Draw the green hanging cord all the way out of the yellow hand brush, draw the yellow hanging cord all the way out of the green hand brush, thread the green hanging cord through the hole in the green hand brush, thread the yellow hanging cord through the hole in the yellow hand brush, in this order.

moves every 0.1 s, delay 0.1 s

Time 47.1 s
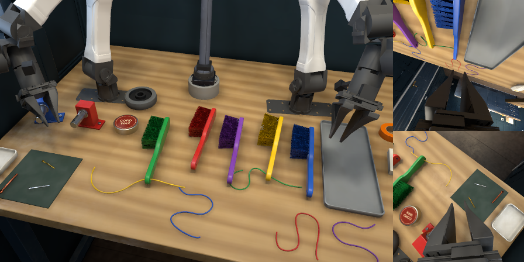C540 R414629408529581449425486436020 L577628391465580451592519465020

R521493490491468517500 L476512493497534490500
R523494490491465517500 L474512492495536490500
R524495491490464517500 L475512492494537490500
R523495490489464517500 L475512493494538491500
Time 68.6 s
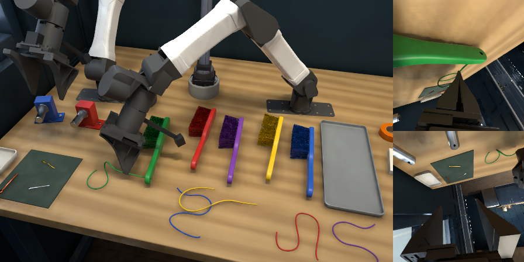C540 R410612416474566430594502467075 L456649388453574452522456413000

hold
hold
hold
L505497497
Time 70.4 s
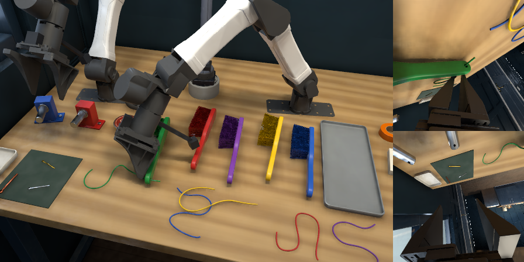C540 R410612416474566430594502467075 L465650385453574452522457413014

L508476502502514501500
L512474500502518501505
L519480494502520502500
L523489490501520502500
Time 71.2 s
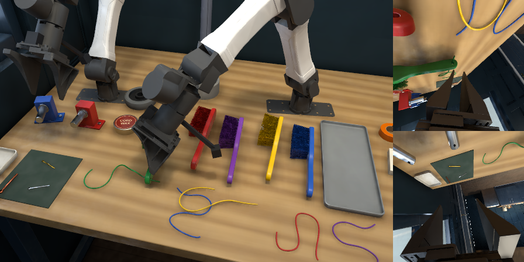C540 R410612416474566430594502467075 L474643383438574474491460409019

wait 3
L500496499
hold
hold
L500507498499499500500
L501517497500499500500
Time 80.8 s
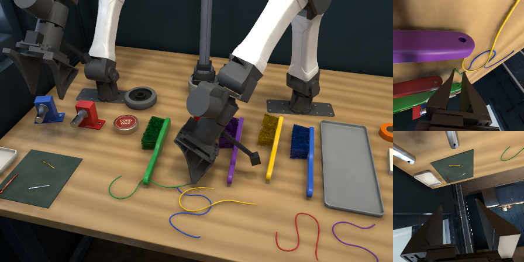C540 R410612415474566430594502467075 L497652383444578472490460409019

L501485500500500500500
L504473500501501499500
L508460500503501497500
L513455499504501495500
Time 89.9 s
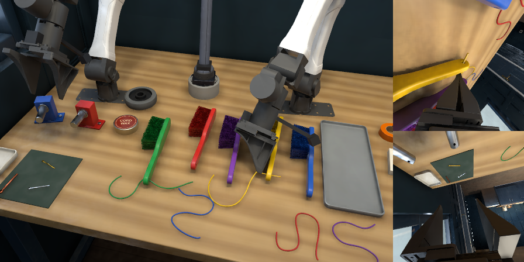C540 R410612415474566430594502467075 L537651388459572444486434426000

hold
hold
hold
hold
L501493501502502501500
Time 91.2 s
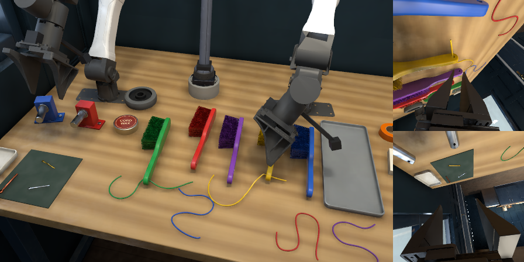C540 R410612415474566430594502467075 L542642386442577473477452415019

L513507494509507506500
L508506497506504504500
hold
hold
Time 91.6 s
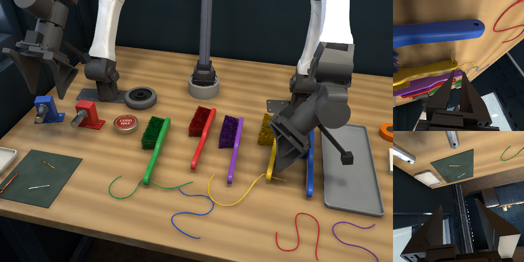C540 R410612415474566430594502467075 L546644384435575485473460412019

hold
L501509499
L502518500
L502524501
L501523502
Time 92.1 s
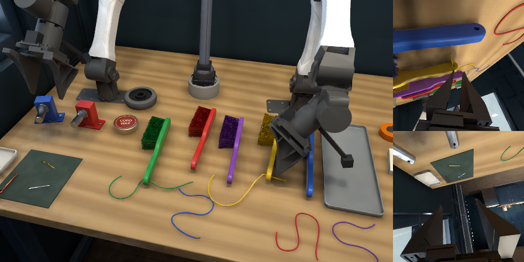C540 R410612415474566430594502467075 L547647384435575485473460412019

L499519502
L497516502
L498511502
L499506502501500500500
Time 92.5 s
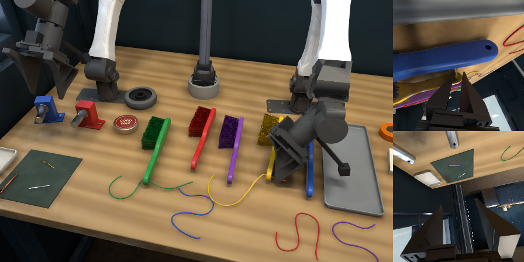C540 R410612415474566430594502467075 L546653384435575486473460412019

hold
L499504502501501500481
hold
hold
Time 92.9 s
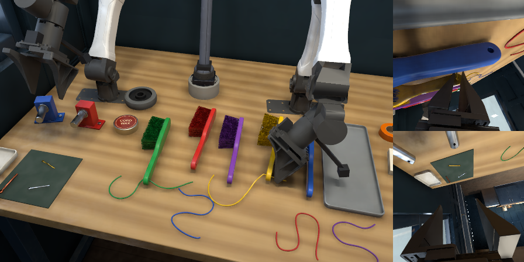C540 R410612415474566430594502467075 L546654384435575486474460412004

L499503501
L500502500
L506499497
L512496493499500500500
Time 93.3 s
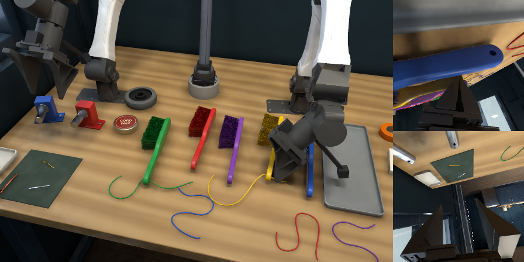C540 R410612415474566430594502467075 L547655384435575486473461412000

L516493488
L515493484
L510491478500500500500
L506491472
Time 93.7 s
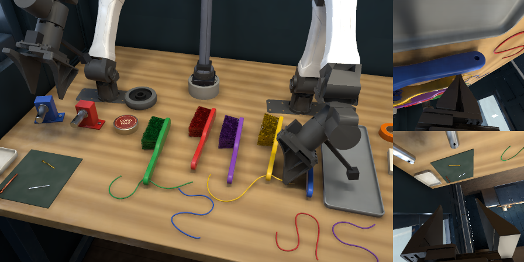C540 R410612415474566430594502467075 L552653380435575485473460412000

L502494468
L500498467
L499503469
L499505472499500500500
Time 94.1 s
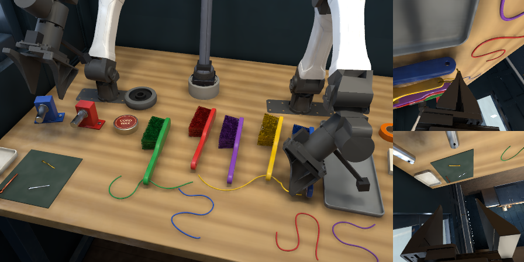C540 R410612415474566430594502467075 L552651370436575485473460412000

L500505481
hold
hold
hold
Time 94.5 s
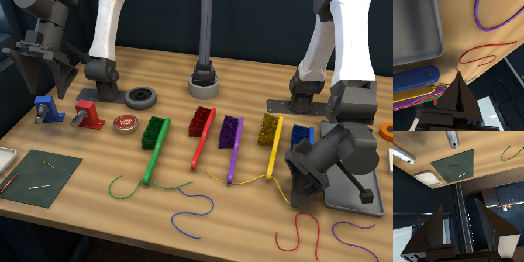C540 R410612415474566430594502467075 L552652365436575485473460412000

L500500497499500500519
hold
hold
L501501498500500500500
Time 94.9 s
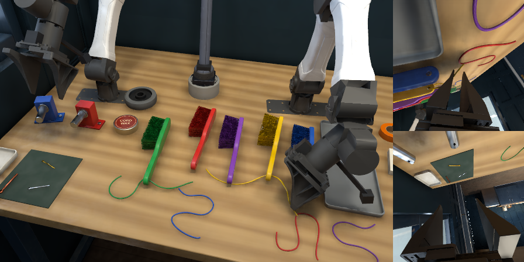C540 R410612415474566430594502467075 L552652364436575485473459413019

L501499498500500501500
L503489500501496502500
L505478501502491503500
L509465502502486503500
L511456501502483504540
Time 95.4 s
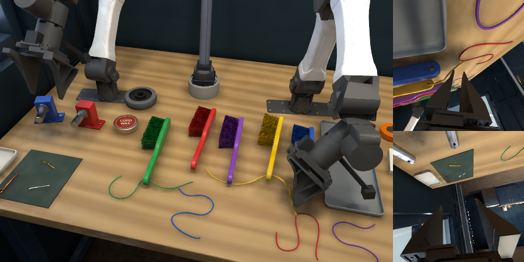C540 R410612415474566430594502467075 L553649365435574482480461410019

L513452502503481505540
L514451502503480505540
L514451503504479505500
L512452502503480505500
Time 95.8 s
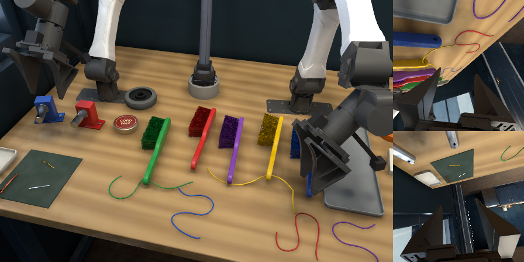C540 R410612415474566430594502467075 L557633365436571471502463407075

L509460501503483504500
L507469501502487503500
L505481501
L503490501500496501500
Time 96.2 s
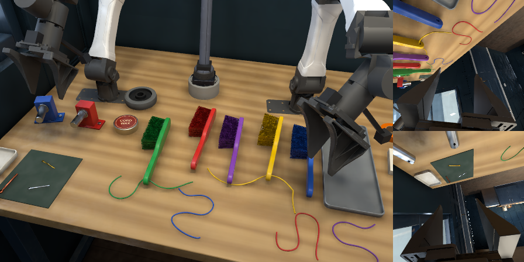C540 R410612415474566430594502467075 L560621366440570461521467408075

hold
L501497500500499500500
hold
hold
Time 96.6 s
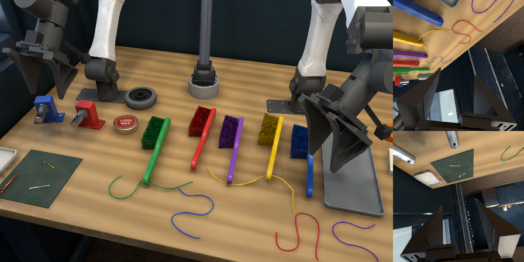C540 R410612415474566430594502467075 L560620366440569461522468408075

hold
hold
hold
hold
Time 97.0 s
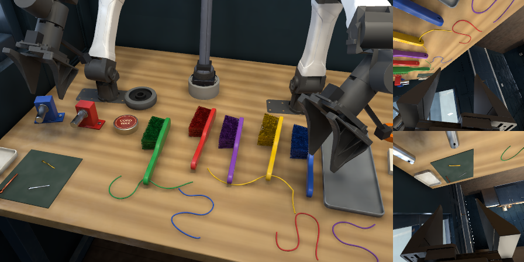C540 R410612415474566430594502467075 L560620366440569461523468408075

hold
hold
hold
hold
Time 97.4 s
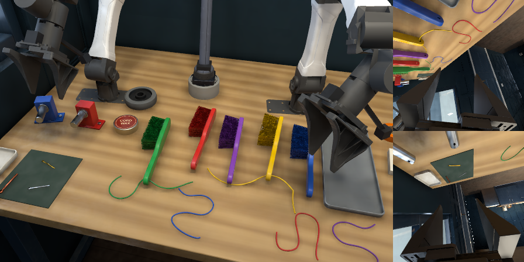C540 R410612415474566430594502467075 L560620366440569461523468408075

done
